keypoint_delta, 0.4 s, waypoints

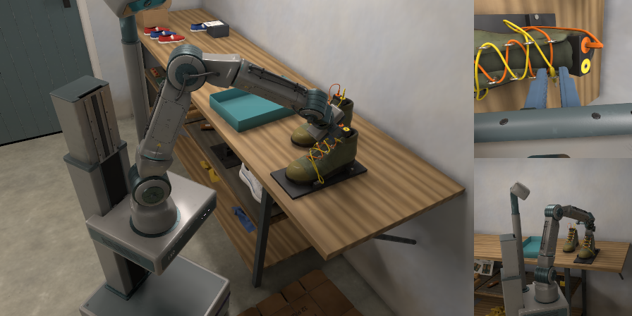R 340 646 937, 51 75 43, 66 -66 36, 14. Base. Camera 820, 2 62 78, 100 -4 0

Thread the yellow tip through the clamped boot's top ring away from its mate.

R510490503498513464501518465 B500500500
